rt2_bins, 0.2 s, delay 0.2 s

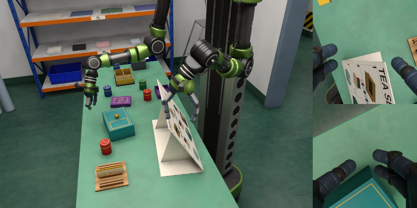R 571 -335 129, 5 -19 -98, -72 -69 10, 22, tips 0 -20 145, 12 19 147, -12 19 146. L 470 275 334, 29 25 -93, 64 -77 -1, 72, tips 0 45 145, 12 -44 147, -12 -44 147. Base. Camera 972 815 867, -50 -68 -54, -79 62 -5

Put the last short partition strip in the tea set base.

0 127 128 128 128 128 128 210 128 128 128 128 128 128 128 128 128 128 129 128 128 128 128 110 128 128 128 128 128 128 128 128 128 148 167 147
